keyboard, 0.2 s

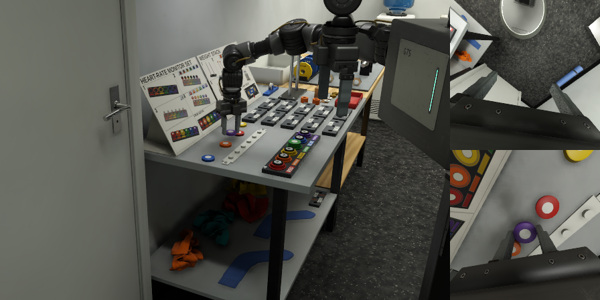R 32 620 1669, -1 100 0, 89 0 45, 45. L 224 271 911, 0 100 0, 11 0 -99, 110. Base. Camera 656, 1 39 92, 100 -2 0

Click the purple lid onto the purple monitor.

R> d22 r27 q1 x10
